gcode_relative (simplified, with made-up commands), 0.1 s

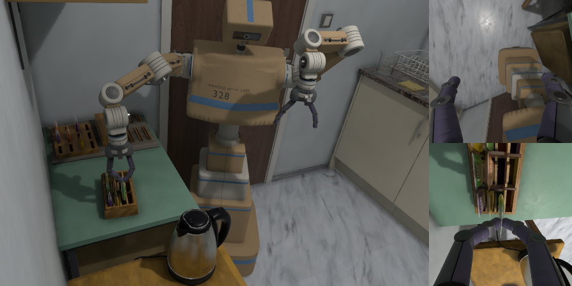R 525 -402 147, 9 6 -99, -33 94 3, 0, tips 0 -5 145, 0 8 145. L 352 209 339, 0 0 -100, 0 -100 0, 126, tips 0 75 146, 0 -74 147. Base. Camera 1469 -153 937, -84 5 -54, 0 99 10

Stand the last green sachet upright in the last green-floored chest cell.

T1 G91 G1 X-1.6 Y-0.7 Z-5.2
